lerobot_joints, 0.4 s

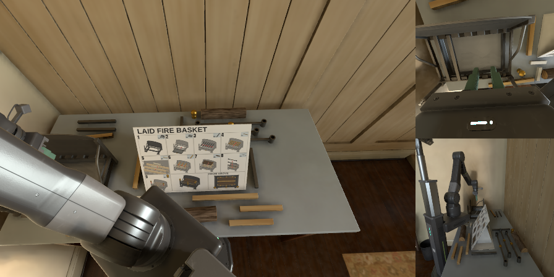R joints -17 31 104 -6 44 72, 479 40 248, 5 -6 -100, -77 -63 0, 26. Torso joints 521. Base. Camera -125 -55 809, 34 -43 -83, -78 -62 0
{"j1.pos": -16.6, "j2.pos": 31.1, "j3.pos": 103.6, "j4.pos": -6.2, "j5.pos": 43.7, "j6.pos": 71.7, "grip.pos": 23, "t1.pos": 520.5, "forward.pos": 0.0, "left.pos": 0.0, "turn_left.pos": 0.0}

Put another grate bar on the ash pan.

{"j1.pos": -9.4, "j2.pos": 17.8, "j3.pos": 118.5, "j4.pos": -11.3, "j5.pos": 40.3, "j6.pos": 68.6, "grip.pos": 23, "t1.pos": 520.5, "forward.pos": -0.1, "left.pos": 0.1, "turn_left.pos": 0.0}
